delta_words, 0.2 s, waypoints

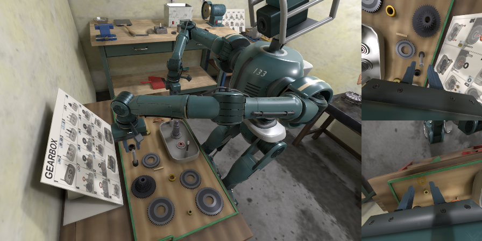R -7 612 846, 0 100 0, 36 0 -93, 39. L -148 548 431, 0 100 0, -93 0 -36, 31. Base. Camera 676, 4 68 73, 100 -7 0

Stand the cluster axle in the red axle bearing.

R right 0 L down 16 tipaway 0 B500500500
